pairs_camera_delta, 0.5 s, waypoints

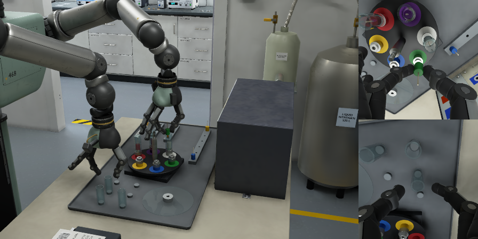R -209 149 1173, 0 92 39, -96 -11 26, 39, tips 0 -29 145, 23 102 130, 0 28 147, -23 102 129. L -37 30 1293, -1 92 39, 91 -16 39, 9, tips 0 15 144, 23 -78 145, 0 -12 146, -23 -77 145. Base. Camera 670, 0 -92 -38

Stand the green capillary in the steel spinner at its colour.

R: position x=+0 y=+0 z=+0 rotation rx=+0.0 ry=+0.1 rz=+0.1 grip=-1 thumb thumb_x=+0 thumb_y=+0 thumb_z=+0 index index_x=+0 index_y=+1 index_z=-1 middle middle_x=+0 middle_y=+0 middle_z=+0 ring ring_x=+0 ring_y=-1 ring_z=+1 | L: position x=+12 y=+48 z=-9 rotation rx=-0.1 ry=-10.1 rz=-4.5 grip=-9 thumb thumb_x=+0 thumb_y=-8 thumb_z=-3 index index_x=+0 index_y=+0 index_z=+0 middle middle_x=+0 middle_y=+13 middle_z=-6 ring ring_x=+0 ring_y=+0 ring_z=+0 | base forward=+0 left=+0 turn_left=+0.0
